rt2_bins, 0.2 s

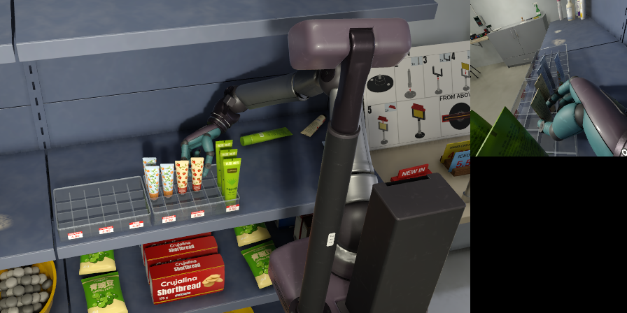R 446 268 918, -76 18 -62, 22 98 1, 13, tips 15 26 125, 15 65 126, 7 45 66, -10 42 59, -22 41 54. Base. Camera -769 577 1967, 74 -25 -62, -29 -96 4

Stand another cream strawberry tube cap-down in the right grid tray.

0 128 128 128 128 128 128 215 129 124 128 128 132 128 128 128 128 128 128 127 128 128 128 128 128 128
